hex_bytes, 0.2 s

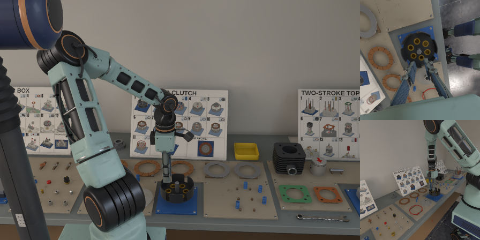R -56 715 952, 0 100 0, -6 0 -100, 27. Base. Camera 824, -1 47 88, 100 2 0

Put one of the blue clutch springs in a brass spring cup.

67B6E3801800800800CDD800800800
